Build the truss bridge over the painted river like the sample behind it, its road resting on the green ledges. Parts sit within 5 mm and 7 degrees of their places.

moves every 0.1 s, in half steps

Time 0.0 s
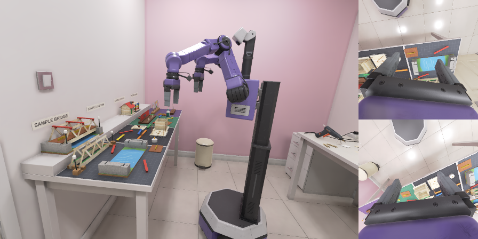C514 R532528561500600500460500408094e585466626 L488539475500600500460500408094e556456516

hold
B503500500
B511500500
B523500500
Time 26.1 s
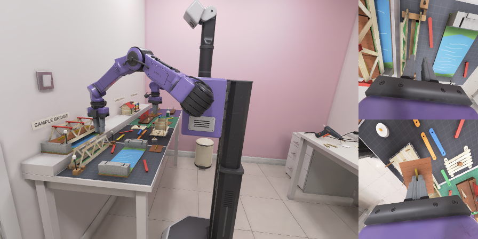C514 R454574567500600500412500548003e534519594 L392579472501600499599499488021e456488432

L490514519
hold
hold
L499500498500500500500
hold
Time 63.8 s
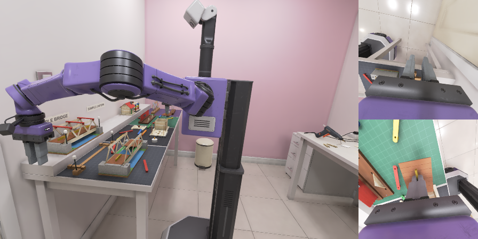C514 R473586637499600500595501470003e544532592 L385574375500600500401500510021e463501350

R480422407499496498500
R474452386499496498500
R470476371499494498500
R468492362
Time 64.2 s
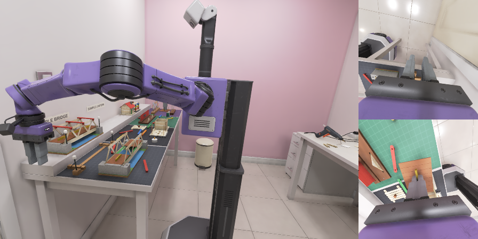C514 R469575620500600501596500472003e547533591 L385574375500600500401500510021e463501350

R468498360500496500500
R468500360498496501500
R468502360497494500500
R468500360497494500500
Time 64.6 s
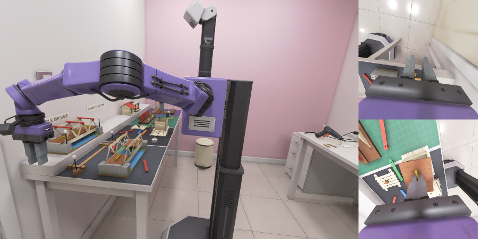C514 R463575596500600501597500475003e546533591 L385574375500600500401500510021e463501350

R468500360
R467500358498496501500
R468500360498496501500
R468500360498494501500
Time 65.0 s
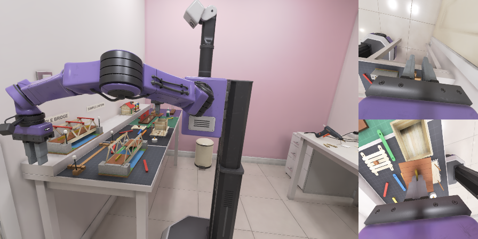C514 R457575572500600501597500477003e538525594 L385574375500600500401500510021e463501350

R470500361
R471502360497496500500
R471502360
R470502358497496500500
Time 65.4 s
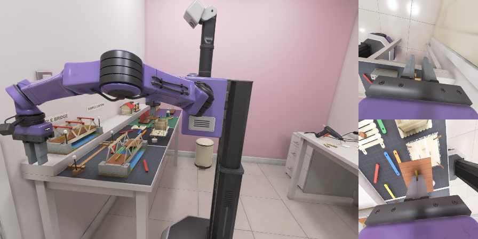C514 R452575548500600502598500480003e521505592 L385574375500600500401500510021e463501350

R468500360496496501500
R468502360496494501500
R470500358
R468500360497496500500
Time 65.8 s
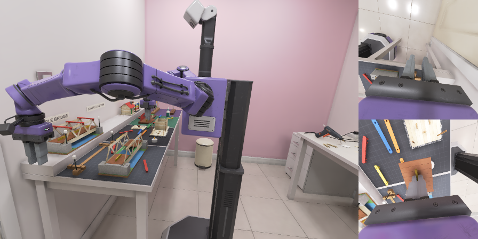C514 R447575524500600501599500483003e501494582 L385574375500600500401500510021e463501350

R468500360497496500500
R468502360498496501500
R468502360498496501500
R468500360498496501500
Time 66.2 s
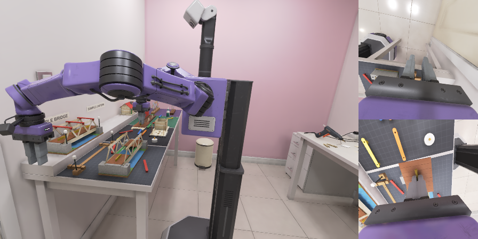C514 R441575500500600501599500486003e482491567 L385574375500600500401500510021e463501350

R468500360497496500500
R470500361497496500500
R468502362498496501500
R469508370498496501500
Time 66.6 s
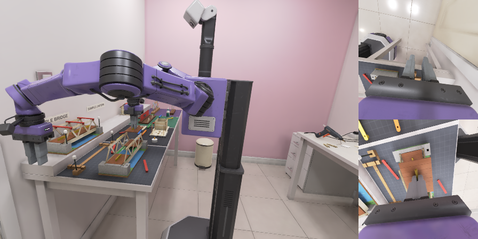C514 R436575476501600501599499488003e469492548 L385574375500600500401500510021e463501350

R472514383
R479520413498498501500
R486524446
R492518475
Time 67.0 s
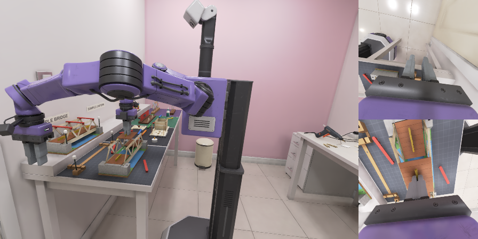C514 R432578459501600500600499490003e463496532 L384574375500600500401500510021e463501350

hold
hold
hold
hold
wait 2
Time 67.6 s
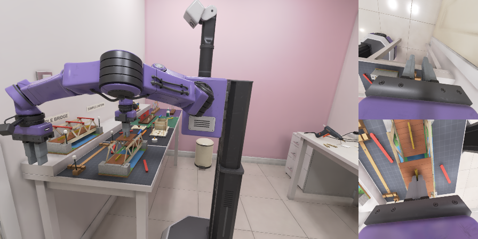C514 R432579458500600500599500490003e463497531 L385574375500600500401500510021e463501350

R500518500
R500538500
R502562499
R500574500
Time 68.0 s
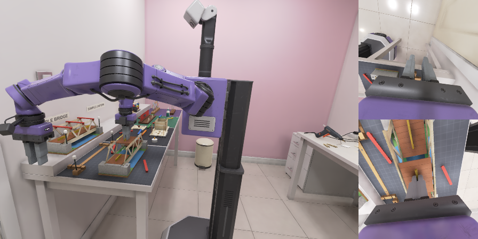C514 R432585458500600500600500490003e462500530 L385574375500600500401500510021e463501350

R500572500
R500562500
R500544500
R500528500
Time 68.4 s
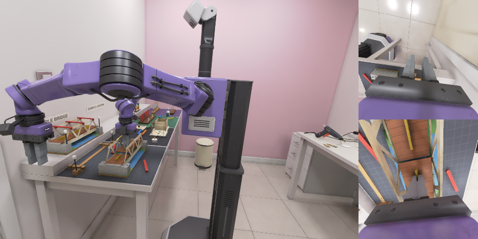C514 R432596458500600500599500490003e460506529 L385574375500600500401500510021e463501350

hold
hold
hold
hold
R500500500500500500514
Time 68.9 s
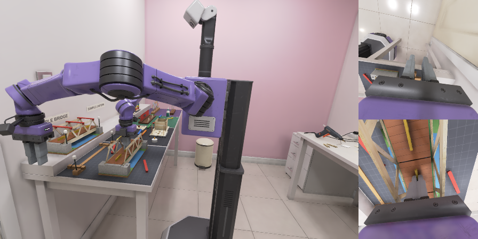C514 R431598458500600500600500490003e460507529 L385574375500600500401500510021e463501350

hold
hold
hold
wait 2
R503474500
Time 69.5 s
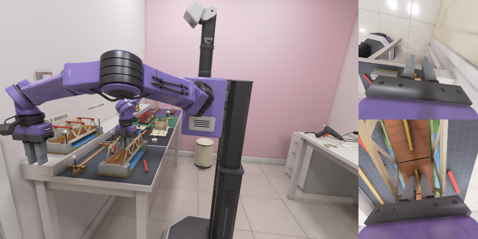C514 R431598458500600500600500490017e460507529 L385574375500600500401500510021e463501350

R501448502
R500416500
R497404503
R483412517500494500500
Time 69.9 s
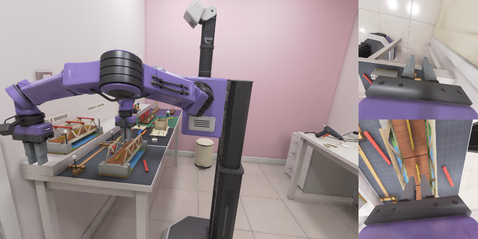C514 R431584458500600500600500490017e461501531 L385574375500600500401500510021e463501350

R460434536500490500504
R434462561500484500500
R414482578500480500500
R406504587500478500500
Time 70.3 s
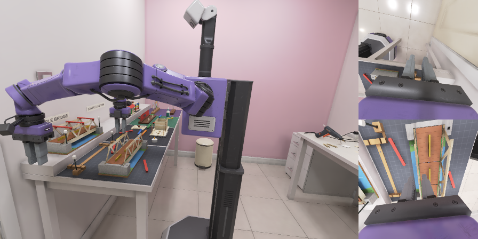C514 R420577469500600500600500500021e463497536 L385574375500600500401500510021e463501350

R407522586500476500500
R420550575500478500500
R435574562501478502500
R457594542501480502500
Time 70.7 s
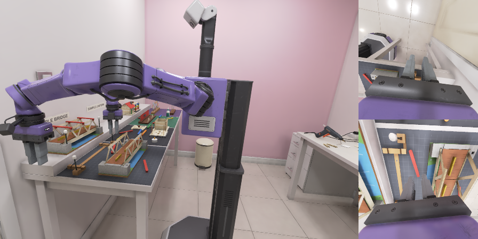C514 R406586481500600500599500513021e462503538 L385574375500600500401500510021e463501350

R475600523501480502500
R491586508
R498562501500492500500
R502532499
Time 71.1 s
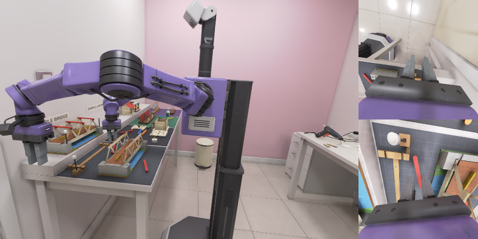C514 R404600483501600500598499521021e460512537 L384574375500600500401500510021e463501350

hold
hold
R500500500
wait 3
R502514499
